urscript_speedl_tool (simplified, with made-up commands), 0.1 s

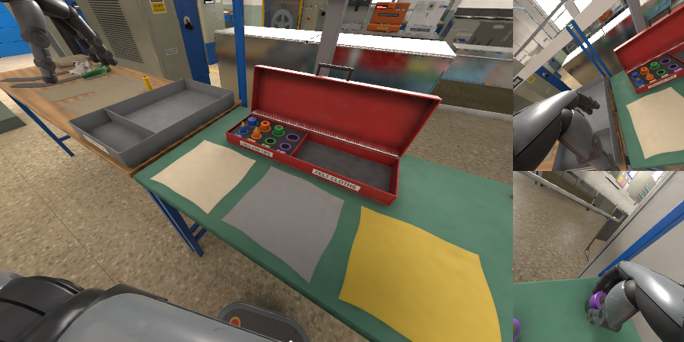R 867 386 233, -1 100 0, 97 1 23, 27, tips 17 25 123, 25 67 124, 6 71 125, -13 40 60. L -342 95 380, 0 100 0, -25 0 -97, 96, tips 17 13 122, 29 -106 123, 6 -107 125, -18 -107 121. Base. Head 14 46. Camera 418, 0 72 70, 100 0 0

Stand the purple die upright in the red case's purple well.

right: speedl(in_tool([-0.001, 0.000, -0.060, 0.00, 0.00, 0.00]), a=5)
right: rq_move(222)
right: set_thumb([0.000, 0.000, 0.000])
right: set_index([0.000, 0.000, 0.000])
right: set_middle([0.000, 0.000, 0.000])
right: set_ring([0.000, 0.000, 0.000])
left: speedl(in_tool([0.000, 0.000, 0.000, 0.00, 0.00, 0.00]), a=5)
left: rq_move(0)
left: set_thumb([0.000, 0.000, 0.000])
left: set_index([0.000, 0.000, 0.000])
left: set_middle([0.000, 0.000, 0.000])
left: set_ring([0.000, 0.000, 0.000])
set_base([0.000, 0.000, 0.00])
set_head([0.00, 0.00])
